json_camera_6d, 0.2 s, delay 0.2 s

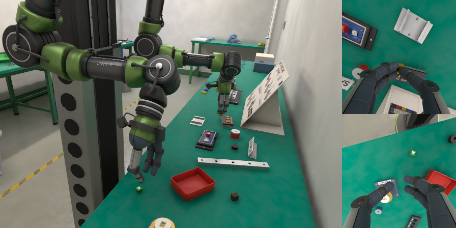R -61 141 574, -5 91 40, 46 -34 82, 20, tips 0 -19 146, 12 18 147, -12 18 147. L 229 -19 1094, -5 92 39, -1 -39 92, 0, tips 0 8 145, 12 -9 147, -12 -9 147. Base. Camera 490, 5 -91 -40
{"right": {"position": [-0.061, 0.141, 0.574], "rotation": [-0.885, -0.227, 0.406, 0.463, -0.335, 0.820], "gripper": 0.020, "thumb": [0.000, -0.019, 0.146], "index": [0.012, 0.018, 0.147], "middle": [-0.012, 0.018, 0.147]}, "left": {"position": [0.229, -0.019, 1.094], "rotation": [-0.999, -0.039, -0.032, -0.015, -0.388, 0.922], "gripper": 0.000, "thumb": [0.000, 0.008, 0.145], "index": [0.012, -0.009, 0.147], "middle": [-0.012, -0.009, 0.147]}, "base": [0.000, 0.000, 0.000]}

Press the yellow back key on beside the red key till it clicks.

{"right": {"position": [-0.062, 0.141, 0.574], "rotation": [-0.885, -0.227, 0.407, 0.463, -0.336, 0.820], "gripper": 0.020, "thumb": [0.000, -0.019, 0.146], "index": [0.012, 0.018, 0.147], "middle": [-0.012, 0.018, 0.147]}, "left": {"position": [0.177, 0.021, 1.005], "rotation": [-0.965, -0.150, 0.216, 0.257, -0.355, 0.899], "gripper": 0.000, "thumb": [0.000, 0.003, 0.143], "index": [0.012, -0.004, 0.145], "middle": [-0.012, -0.004, 0.145]}, "base": [0.000, 0.000, 0.000]}
